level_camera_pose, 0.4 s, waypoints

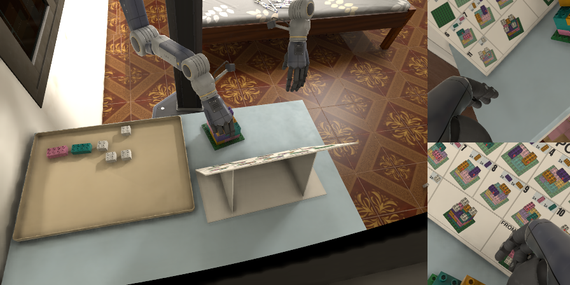R 74 730 532, 25 97 -4, 41 -14 -90, 23, tips 15 20 124, 15 73 125, 6 44 74, -10 40 66, -21 39 60. L 310 703 768, 0 100 0, -3 0 100, 96, tips 15 12 123, 21 -106 124, 4 -106 125, -12 -107 122, -28 -104 102. Base. Camera 836, 3 84 55, 100 -4 0
R519683383525597496541486410023t500500500i500500500m500500500r500500500l500500500 L578676442500600500497500600096t500500500i500500500m500500500r500500500l500500500 B500500500

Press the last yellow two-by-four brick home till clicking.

R518688383525597496541486410023i500499500m500500499r500500499l500500499
